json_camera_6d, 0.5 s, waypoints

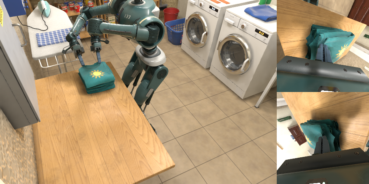R -382 -192 1453, 41 91 -8, -25 20 95, 2. L -272 -215 1481, 17 98 6, 31 1 -95, 2. Base. Camera 928, 0 -74 -68
{"right": {"position": [-0.382, -0.192, 1.453], "rotation": [-0.880, 0.365, -0.304, -0.246, 0.198, 0.949], "gripper": 0.002}, "left": {"position": [-0.272, -0.215, 1.481], "rotation": [0.936, -0.185, 0.301, 0.307, 0.007, -0.952], "gripper": 0.002}, "base": [0.000, 0.000, 0.000]}

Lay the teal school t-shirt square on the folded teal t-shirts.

{"right": {"position": [-0.384, -0.196, 1.458], "rotation": [-0.880, 0.365, -0.304, -0.245, 0.199, 0.949], "gripper": 0.001}, "left": {"position": [-0.271, -0.221, 1.486], "rotation": [0.934, -0.184, 0.305, 0.319, 0.052, -0.946], "gripper": 0.003}, "base": [0.000, 0.000, 0.000]}
